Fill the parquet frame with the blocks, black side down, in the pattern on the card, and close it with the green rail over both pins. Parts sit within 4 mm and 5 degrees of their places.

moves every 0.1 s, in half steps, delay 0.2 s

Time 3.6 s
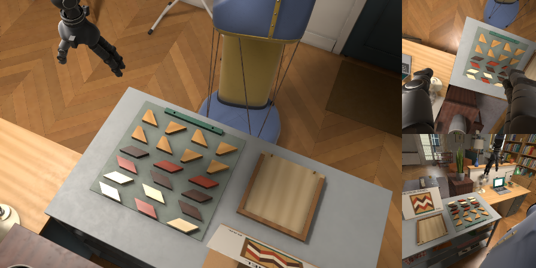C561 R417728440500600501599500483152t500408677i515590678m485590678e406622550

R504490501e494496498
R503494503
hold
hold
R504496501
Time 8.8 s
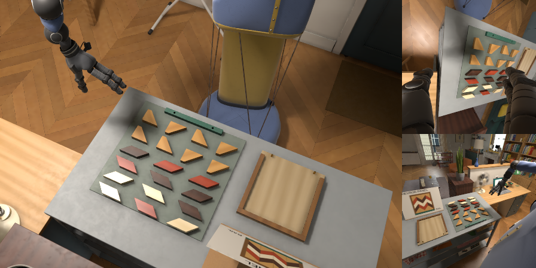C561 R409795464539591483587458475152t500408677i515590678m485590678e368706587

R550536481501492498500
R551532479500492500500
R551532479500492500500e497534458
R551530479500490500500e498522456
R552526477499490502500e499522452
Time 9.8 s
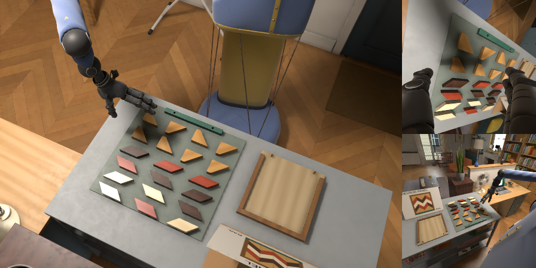C561 R435815452542590491590457489152t500408677i515590678m485590678e367726562

R546512481500490504500e505504448
R543512483500488506500e507502445
R541510484500488506500e507500449
R539508483500490506500e507500454
R536506484500490506500e508494452
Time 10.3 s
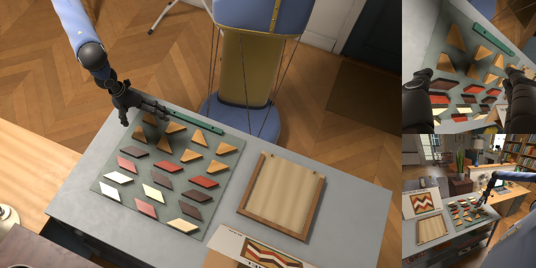C561 R447820447539592495592461499152t500408677i515590678m485590678e368728547

R533506487499488508500e509488450
R531504486499488508500e509492456
R528502488499490508500e510492457
R526502489499490508500e510486459
R523502490498490510500e510480459
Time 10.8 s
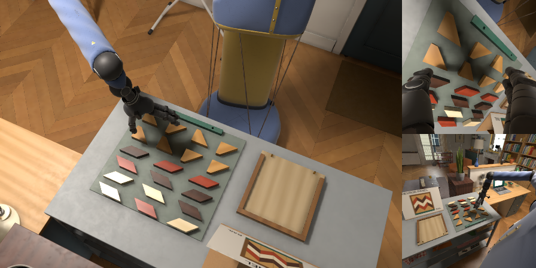C561 R456823442534594499594466509152t500408677i515590678m485590678e371726532

R521502491498492510500e511480455
R519498490498492510500e512478458
R514496491501490509500e512482464
R512496492499490508500e512480464
R511500494498492510500e511478466
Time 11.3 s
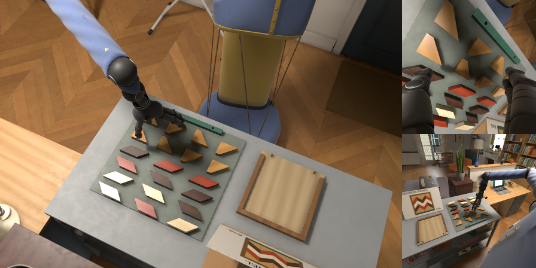C561 R462824439526597501595475518152t500408677i515590678m485590678e374721520

R509496493498494510500e511478466
R507494492498494510500
R505494493498492510500
R504496495499494508500
R502494494499494508500
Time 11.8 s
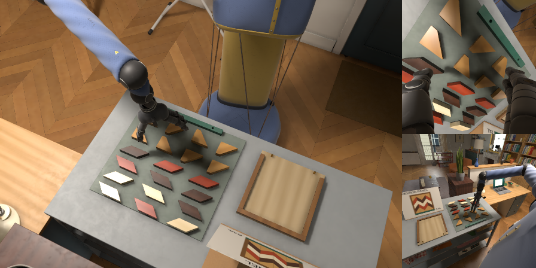C561 R464824436517598501595483525152t500408677i515590678m485590678e377715510

R502494494499494508500
R502494494499496508500
R500494496499496508500
R500494496499496508500
R500494496499496508500e514432475
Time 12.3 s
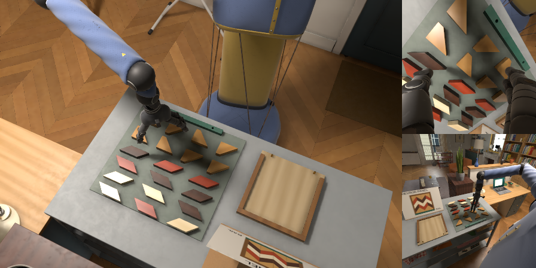C561 R463824434510600501595490531152t500408677i515590678m485590678e380714504

R499494497500496506500
R499490497500496506500e510452485
R501492498500496506500e507478488
R498494499e505490493
R498496499499498504500e500494500
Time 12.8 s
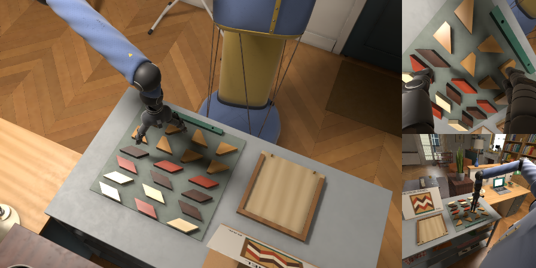C561 R463823432504600501594496535152t500408677i515590678m485590678e383703499

Re503496497
R500494500
R500494500499500502500
hold
R501498503
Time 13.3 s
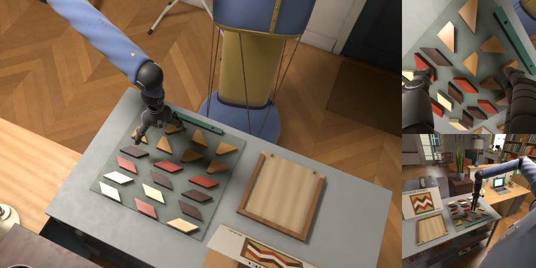C561 R462822432501600500593499536152t500408677i515590678m485590678e384701497

R501498503500502500500
hold
hold
hold
hold
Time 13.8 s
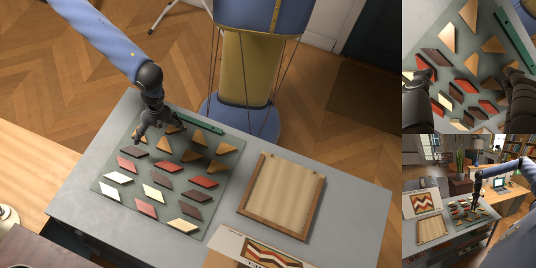C561 R461822432500600500593500536152t500408677i515590678m485590678e384701497

R504496501
R506494502
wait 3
Rt500508500i500492500m500492500
Rt500512500i500488500m500488500
Rt500511500i500489500m500489500
Rt500509499i500490499m500490499
Rt500507500i500489500m500489500
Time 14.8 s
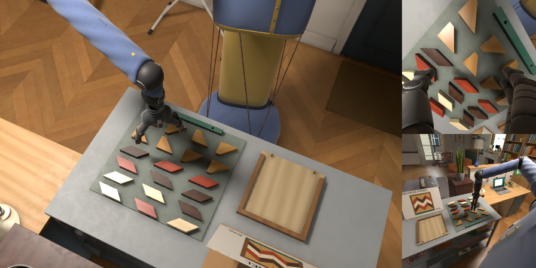C561 R462822432500600500593500536145t500415677i515583679m485583679e384701497

Rt500506500i500489500m500489500
Rt500506500i500488500m500488500
Rt500507500i500489500m500489500
Rt500507500i500489500m500489500
Rt500508500i500489500m500489500
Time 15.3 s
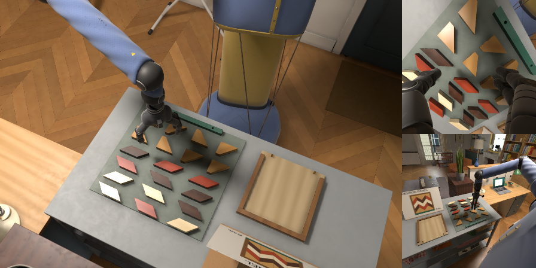C561 R462822432500600500593500536116t500427677i515566678m485566678e384701497

Rt500508500i500488500m500488500
Rt500509500i500488497m500488497
Rt500509499i500488491m500488491
Rt500510499i500488485m500488485
Rt500509500i500495493m500495493
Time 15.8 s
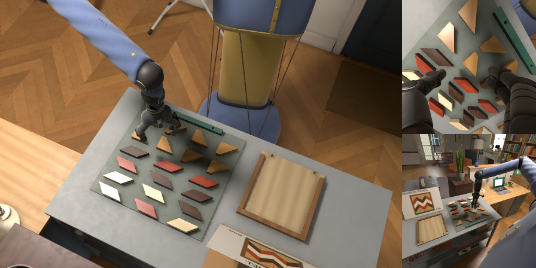C561 R462822432500600500593500536087t500439677i515549678m485549678e384701497

Rt500511494i500496493m500496493
Rt500512488i500498495m500498495
Rt500512485
Rt500509494i500498498m500498498
Rt500508502i500493498m500493498
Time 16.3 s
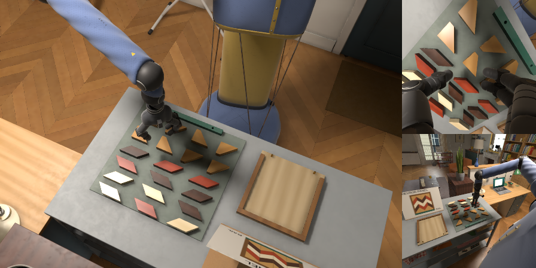C561 R462822432500600500593500536058t500456671i515536664m485536664e384701497

Rt500498502i500501500m500501500
Rt500499496i500501500m500501500
Ri500504501m500504501
hold
R503498503t500500498i500501500m500501500
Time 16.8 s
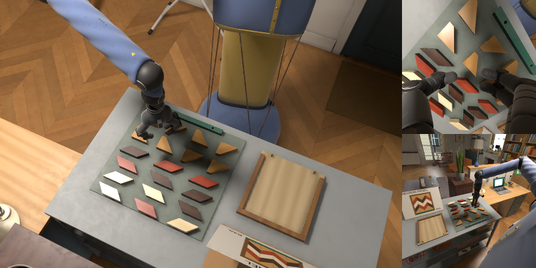C561 R462822432500600500593500536048t500463664i515534661m485534661e384701497

R503500503
R501502503
R502502501
R502502501499498502500
R503502503
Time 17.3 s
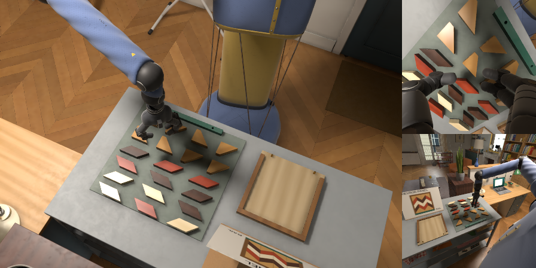C561 R461822432500600500593500536049t500464660i515535661m485535661e384701497

R503504503
R502506501
R502506501
R503506503
R503506503
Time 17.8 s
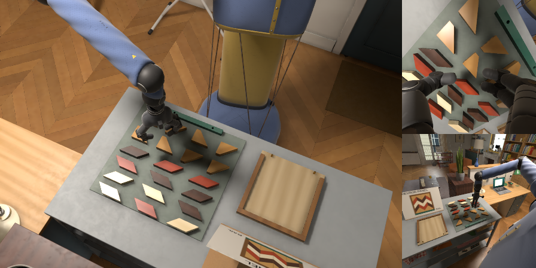C561 R461824432500600500593500536049t500464660i515535661m485535661e385702497

R504506501
R502506501
R502506501
R501506503
R501504503e499500502
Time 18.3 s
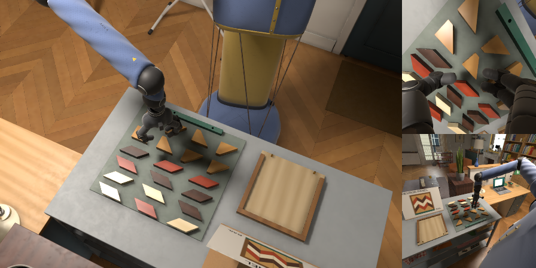C561 R462827432500600500593500536049t500464660i515535661m485535661e385703496

R502504501
R504504500
R504506501
R501506503
R501506503
